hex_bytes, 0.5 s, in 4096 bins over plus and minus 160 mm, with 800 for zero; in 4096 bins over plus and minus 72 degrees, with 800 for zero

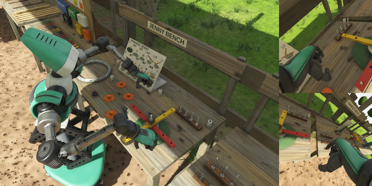R 32 797 523, 0 100 0, 99 0 13, 42, tips 15 7 125, 15 86 125, 6 43 74, -10 41 65, -21 39 59. L 36 922 1068, 5 99 -15, -98 1 -22, 28, tips 16 -17 107, 16 -77 108, 6 -44 74, -10 -40 66, -21 -39 60. Base. Camera 1081, 0 67 74, 100 0 0

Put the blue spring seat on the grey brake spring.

80080080080080080090D800800800800800800800800800800800800800800800800800800800800800B628008008008008008008008008008008008008008008008D5A149BC
